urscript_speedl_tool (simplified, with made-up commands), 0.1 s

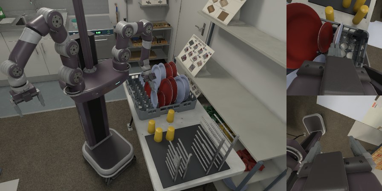R -530 643 644, 0 100 0, -70 -1 -72, 94. L 103 900 1142, 34 77 -54, -90 11 -42, 2. Base. Camera 1083, 2 65 76, 100 -3 0

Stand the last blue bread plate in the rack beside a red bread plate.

right: speedl(in_tool([0.000, 0.000, 0.000, 0.00, 0.00, 0.00]), a=5)
right: rq_move(0)
left: speedl(in_tool([-0.041, -0.017, 0.050, -0.11, -0.10, -0.06]), a=5)
left: rq_move(255)
set_base([0.000, 0.000, 0.00])
